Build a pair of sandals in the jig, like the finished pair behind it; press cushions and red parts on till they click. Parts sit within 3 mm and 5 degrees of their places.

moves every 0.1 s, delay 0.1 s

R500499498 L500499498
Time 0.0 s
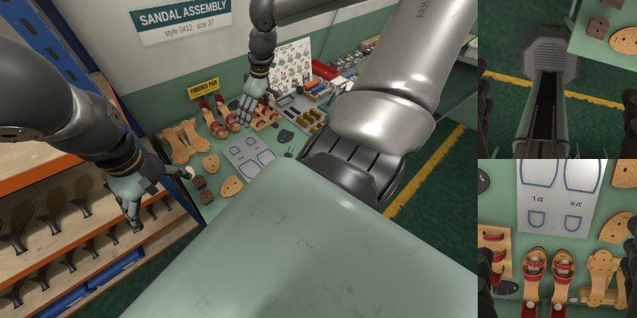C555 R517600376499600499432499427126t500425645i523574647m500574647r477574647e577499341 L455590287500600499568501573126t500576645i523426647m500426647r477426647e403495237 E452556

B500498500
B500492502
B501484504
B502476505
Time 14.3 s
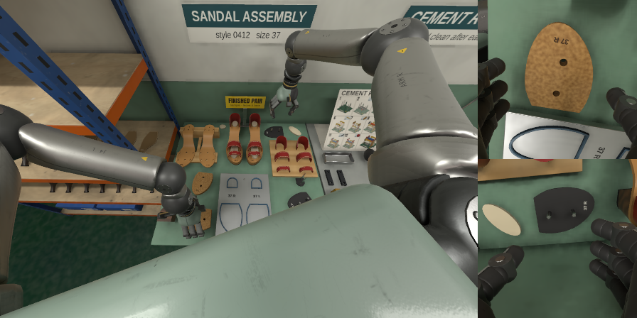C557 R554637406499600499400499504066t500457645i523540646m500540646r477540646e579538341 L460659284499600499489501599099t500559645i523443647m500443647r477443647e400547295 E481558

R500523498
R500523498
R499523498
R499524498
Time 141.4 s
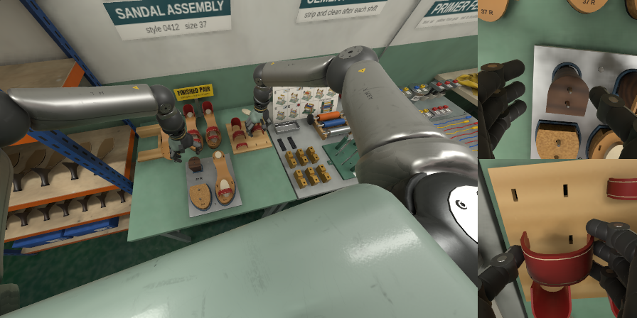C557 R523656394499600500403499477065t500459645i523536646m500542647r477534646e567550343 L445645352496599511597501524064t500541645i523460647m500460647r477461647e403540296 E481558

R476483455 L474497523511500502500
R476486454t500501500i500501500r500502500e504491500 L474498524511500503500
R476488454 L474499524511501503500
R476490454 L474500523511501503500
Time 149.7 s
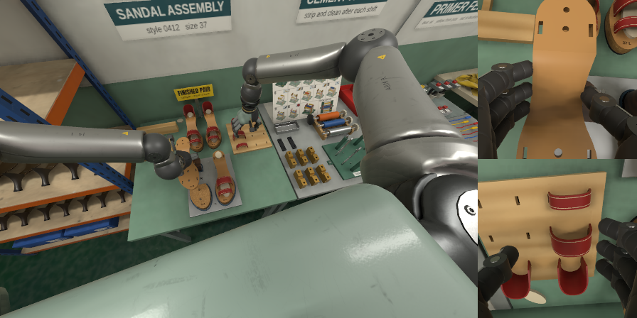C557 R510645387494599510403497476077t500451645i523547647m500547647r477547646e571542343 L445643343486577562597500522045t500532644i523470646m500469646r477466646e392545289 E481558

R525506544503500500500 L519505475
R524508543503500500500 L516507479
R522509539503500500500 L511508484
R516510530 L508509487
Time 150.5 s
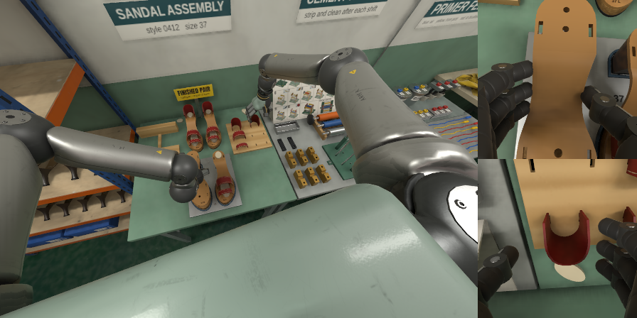C557 R527652417493599516403497476077t500451645i523547647m500547647r477547646e562551344 L455649329486577562597500522045t500532644i523470646m500469646r477466646e404553296 E481558

L500499498501500500500
hold
hold
hold
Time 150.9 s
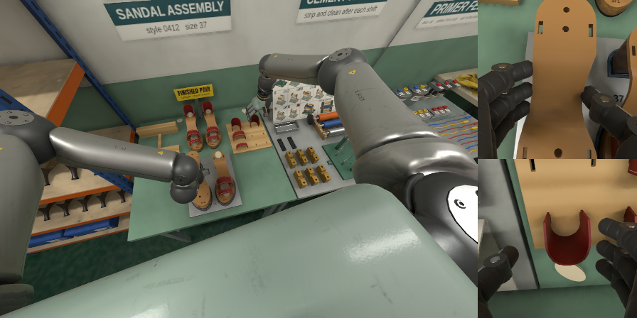C557 R526652418493599516403497476077t500451645i523547647m500547647r477547646e562551344 L455649329486577562597500523045t500532644i523470646m500469646r477466646e404554297 E481558

hold
R499499497 L499499498
L499499497
R499498497
hold
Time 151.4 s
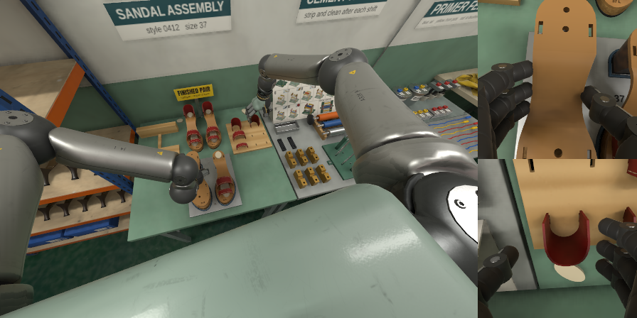C557 R526653417493599516403497476077t500451645i523547647m500547647r477547646e563551344 L455649329486577562597500523045t500532644i523470646m500469646r477466646e404554297 E481558

hold
hold
R495505500501501500500t500503500i500496500m500497500r500496500 L499504500499500501500
R491512501t500502500i500499500m500499500r500498500 L499510501499501501500
R493517500501501499500t500507500i500496500m500497500r500496500 L499512500
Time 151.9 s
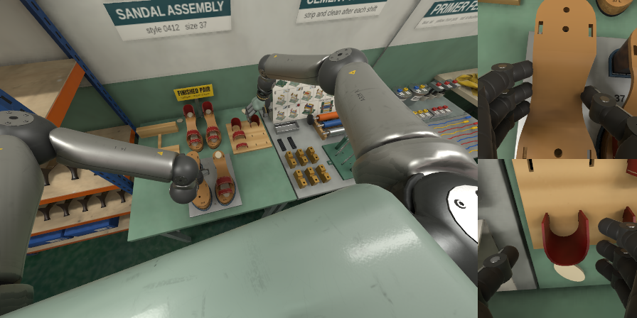C557 R525653418493598516403497477077t500452645i523547647m500546647r477547646e562552344 L454650329485577562597501522045t500532644i523470646m500469646r477466646e404554297 E481558

R497519499t500502500 L499511499500501501500
R500518498i500499500m500499500 L499509498
R501513498t500508500i500494500m500494500r500494500 L501505498
R501506498t500501500i500498500m500498500r500499500 L501503499
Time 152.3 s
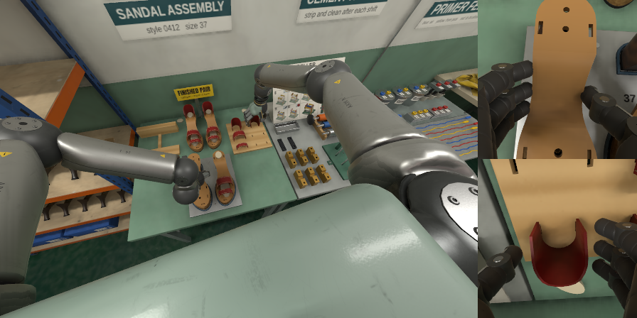C557 R524662418494598517403498478071t500455645i523544647m500544647r477543646e557558343 L454655329485577562598502521045t500532644i523470646m500469646r477466646e404557296 E481558

Rt500506500i500496500m500497500r500497500 L500504498t500485497i500508498
Rt500498500i500501500m500501500r500501500 L499504498
L500504498
L500504498e498506499
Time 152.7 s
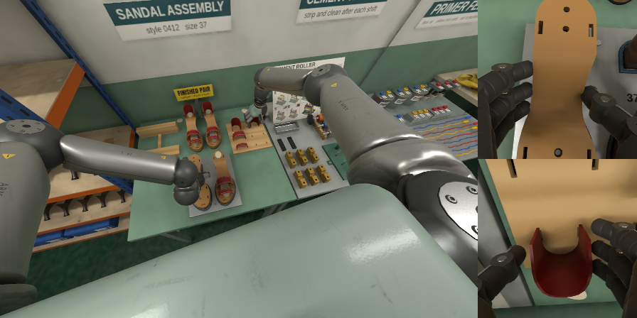C557 R524664418494598517403498478064t500459645i523541647m500541647r477541646e556559343 L454657330485577562598502521045t500532645i523470646m500469646r477466646e403558296 E481558

L500504498
hold
L501499499
hold
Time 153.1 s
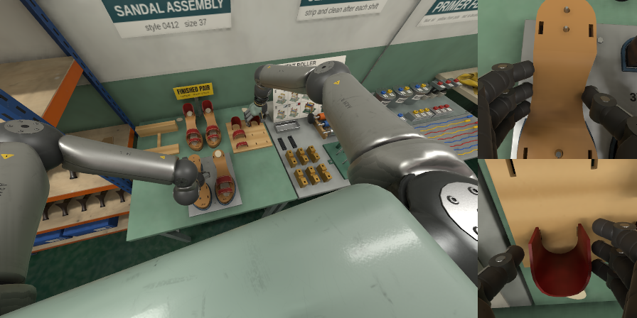C557 R524661418494598517403498478067t500457645i523542647m500542647r477541646e557558344 L454657329485577562598502521045t500533645i523470646m500470646r477466646e403558296 E481558

hold
R500500498t500502500i500498500m500498500r500498500 Lt500488497i500506499m500506499r500508499
R500501498t500505500i500495500m500495500r500495500 Lt500496500i500502500m500502500r500503500
Rt500509500i500491500m500492500r500491500 L500498498t500501500i500499500m500499500r500499500
Rt500511500i500489500m500489500r500489500
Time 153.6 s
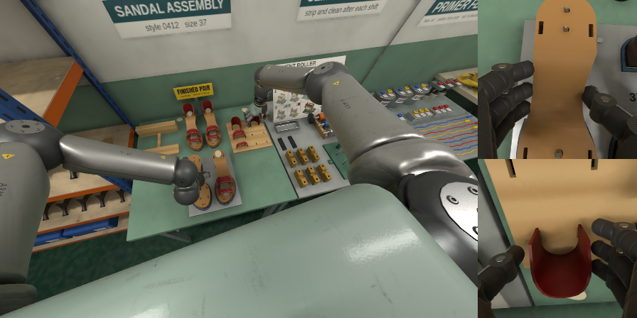C557 R524662418494598517403498478065t500458645i523540647m500541647r477540646e557558344 L454657330485577562598502521046t500533645i523470646m500469647r477466647e403558296 E481558

Rt500512500i500488500m500488500r500488500 L500499499t500501500i500499500m500499500r500499500
Rt500512500i500489500m500500499r500489500 Li500499500m500499500r500499500
Rt500513497i500495499m500493498r500496499 Lt500503500i500497500m500497500r500497500
Rt500528490i500491497m500484496r500488497 L500498498t500507500i500493500m500493500r500494500
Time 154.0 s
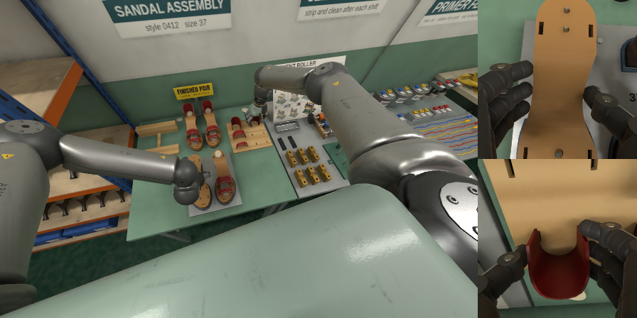C557 R524662418494598517403498478050t500466646i523527647m500534647r477530647e557558344 L454657330485577562598502521049t500535645i523469646m500468647r477465647e403558296 E481558

Rt500537483i500486495m500475494r500480494 L500492498t500509500i500491500m500492500r500493500
Ri500488496r500479494 L500485498500499499500t500506500r500496500
R500497498t500536483i500489496m500469492r500474492 L499481498499498498500r500499500
R499494498t500535484i500494498r500473492 L498481496497496496500
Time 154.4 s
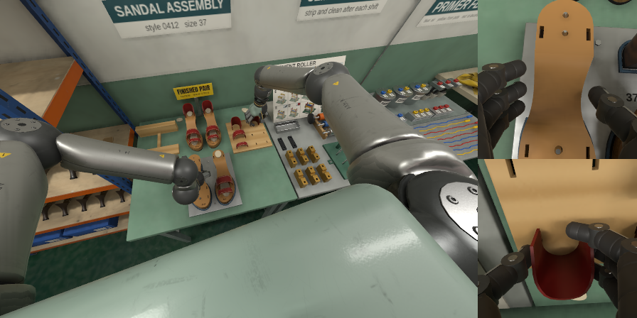C557 R524662418494598517403498478047t500471644i523515643m500537647r477532647e557558343 L454654329486577562598501521063t500542645i523461646m500461647r477459647e403557296 E481558

R498486496 L498482493496493494500m500499500e495479499
R496479493t500534485i500499500m500468491 L497484491495491492500e495473499
R490474483 L497488490493487490500
R482474471 L495492488491485489500
